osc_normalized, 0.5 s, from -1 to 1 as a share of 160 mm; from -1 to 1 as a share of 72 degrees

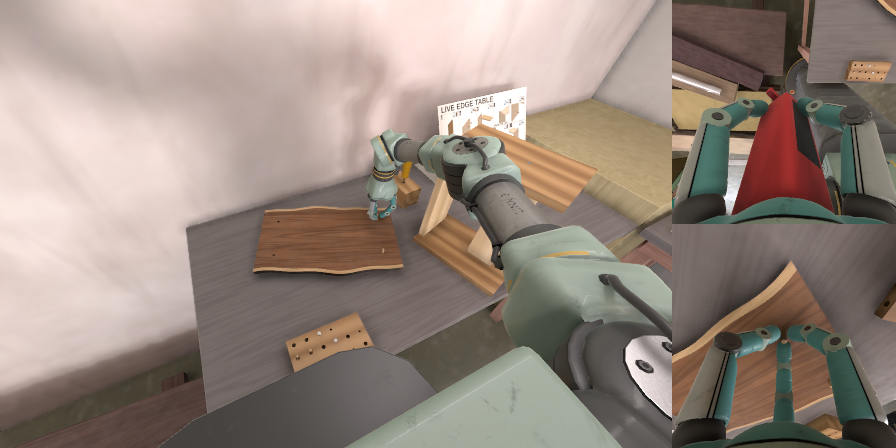R 613 -408 914, 0 -1 -100, -100 -1 0, 11, tips 0 -13 146, 11 7 146, -12 7 146. L 377 287 1362, 2 1 -100, 51 -86 0, 39, tips 0 24 145, 19 -17 146, -31 -9 146. Base. Head -24 47. Camera 100 -32 1533, 62 -28 -73, -41 -91 0

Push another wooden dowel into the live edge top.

[0.003, -0.001, 0.110, 0.000, 0.000, 0.000, 0.82, 0.000, -0.006, 0.006, 0.000, 0.000, 0.000, -0.004, 0.006, 0.000, 0.000, 0.000, 0.000, 0.000, 0.000, 0.000, 0.66, 0.000, 0.000, 0.000, 0.000, 0.000, 0.000, 0.000, 0.000, 0.000, 0.000, 0.000, 0.000, 0.000, 0.000]
